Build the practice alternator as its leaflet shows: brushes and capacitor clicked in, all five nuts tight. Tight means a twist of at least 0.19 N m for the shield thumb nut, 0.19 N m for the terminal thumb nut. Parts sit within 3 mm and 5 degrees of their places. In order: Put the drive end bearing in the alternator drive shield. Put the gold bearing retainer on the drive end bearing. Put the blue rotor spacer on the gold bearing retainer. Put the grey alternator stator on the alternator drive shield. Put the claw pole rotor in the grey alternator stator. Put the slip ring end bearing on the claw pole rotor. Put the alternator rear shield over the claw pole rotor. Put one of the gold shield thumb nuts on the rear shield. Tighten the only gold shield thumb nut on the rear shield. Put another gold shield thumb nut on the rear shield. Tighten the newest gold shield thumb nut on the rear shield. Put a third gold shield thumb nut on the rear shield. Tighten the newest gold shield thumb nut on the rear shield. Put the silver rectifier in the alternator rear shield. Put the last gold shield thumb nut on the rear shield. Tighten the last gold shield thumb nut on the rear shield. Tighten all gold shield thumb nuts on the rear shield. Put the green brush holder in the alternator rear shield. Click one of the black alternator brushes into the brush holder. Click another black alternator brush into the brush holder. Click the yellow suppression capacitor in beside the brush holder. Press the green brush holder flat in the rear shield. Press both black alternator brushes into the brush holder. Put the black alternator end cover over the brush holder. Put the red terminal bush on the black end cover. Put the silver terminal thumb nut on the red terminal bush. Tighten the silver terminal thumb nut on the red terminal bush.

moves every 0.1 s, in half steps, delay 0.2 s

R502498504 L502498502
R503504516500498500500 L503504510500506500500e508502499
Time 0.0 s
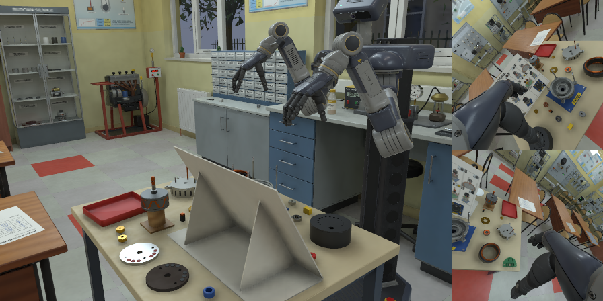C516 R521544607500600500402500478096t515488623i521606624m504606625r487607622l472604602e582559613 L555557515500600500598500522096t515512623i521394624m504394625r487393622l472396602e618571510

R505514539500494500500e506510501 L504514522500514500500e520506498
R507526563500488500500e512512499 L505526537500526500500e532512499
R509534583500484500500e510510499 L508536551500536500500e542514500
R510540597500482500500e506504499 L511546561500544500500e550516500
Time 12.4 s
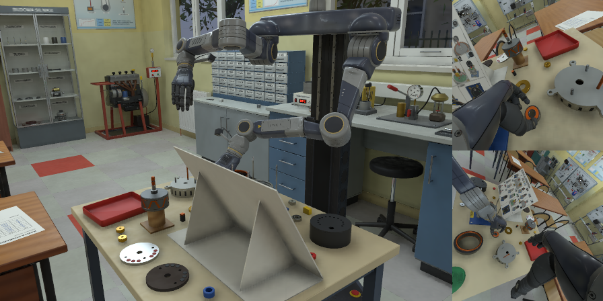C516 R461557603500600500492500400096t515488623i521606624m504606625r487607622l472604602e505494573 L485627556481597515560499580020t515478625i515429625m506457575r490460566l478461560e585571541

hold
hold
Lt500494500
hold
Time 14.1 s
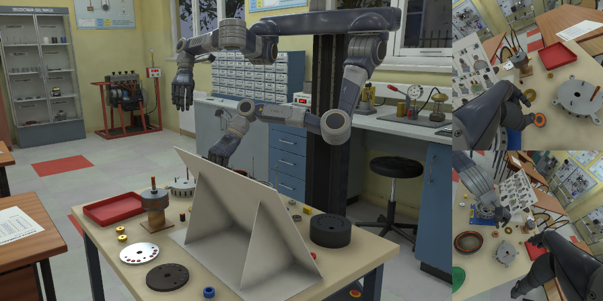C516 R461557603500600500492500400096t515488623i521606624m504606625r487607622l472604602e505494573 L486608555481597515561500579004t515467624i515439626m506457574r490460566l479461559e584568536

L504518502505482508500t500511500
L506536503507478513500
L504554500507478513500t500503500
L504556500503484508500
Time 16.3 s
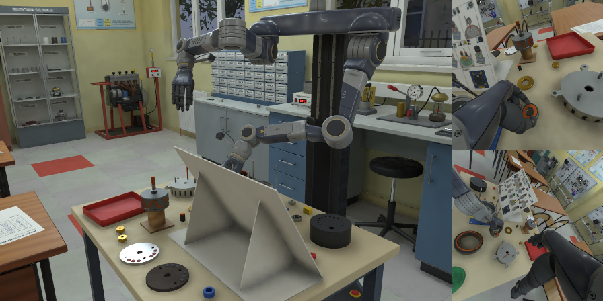C516 R461557603500600500492500400096t515488623i521606624m504606625r487607622l472604602e505494573 L486629555470594516546500589014t515473625i515432626m506457574r490460566l479461559e588573543

Lt501486497i502512496m500500497r500500497l500500498
Lt501480494i502517493
Lm500500497r500500497l501500497
Lt501481495m500500497r500500497
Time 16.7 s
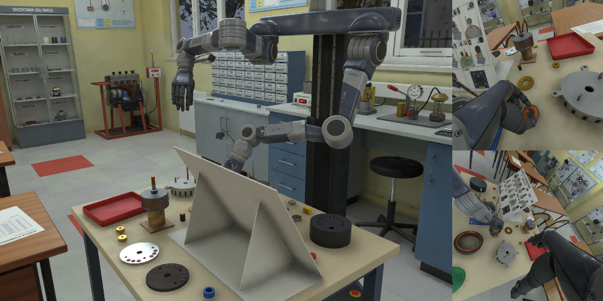C516 R461557603500600500492500400096t515488623i521606624m504606625r487607622l472604602e505494573 L486629555470594516546500589013t515474625i516435626m506457572r490460564l479461558e588573543

Lm500500497r500500497l501499498
Lm500500497r500500497l500500498
hold
Lm500500497r500500497l500500498
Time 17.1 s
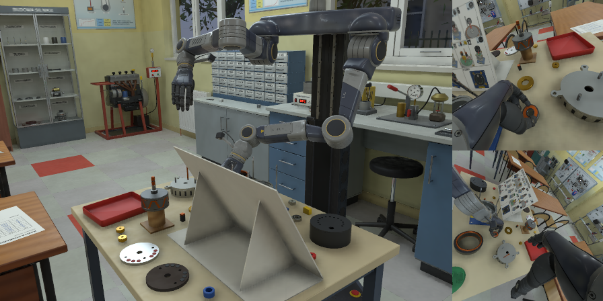C516 R461557603500600500492500400096t515488623i521606624m504606625r487607622l472604602e505494573 L486629556470594516546500589013t515473625i515435626m507456568r491460560l479460555e588573543

L504498502
L504494502m500500497r499499498l500499498
L502490500t501484495i502515495m500500497
L500488500498500502500t501489497i501510497m500499498l500499499
L502484500t501491498i501508498r500498499l500499499
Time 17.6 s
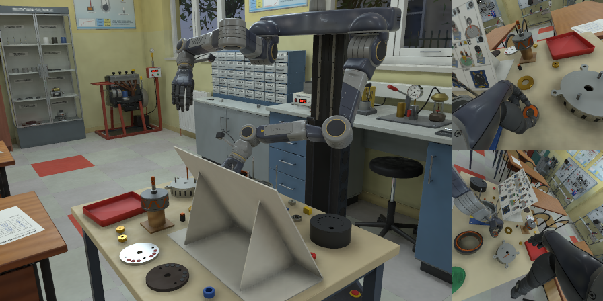C516 R461557603500600500492500400096t515488623i521606624m504606625r487607622l472604602e505494573 L486629556470594516546499589013t514474625i515435626m507456565r490460557l479460552e588573543

L502478500
L502462500
L502442500t502489497i502510497r500499500
L504420498t502487497i502512497e492486481
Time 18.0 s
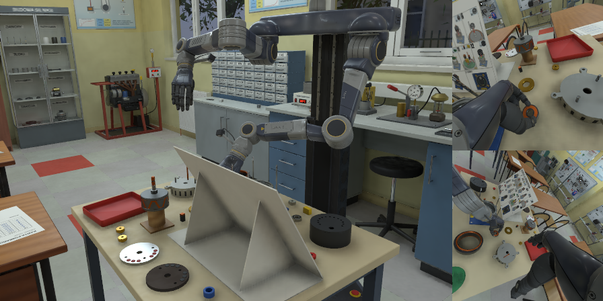C516 R461557603500600500492500400096t515488623i521606624m504606625r487607622l472604602e505494573 L486626556469594515546500589013t514474625i515435626m507456563r490458556l478459551e588573542

L508404497500502498500t502485496i502513496e492482475
L521400490500510498500t502484495i502515495e505486470
L534402479500518498500t502482495i503517494r500499499e521490466
L551416466498528498500t502481495i503518494e546496460
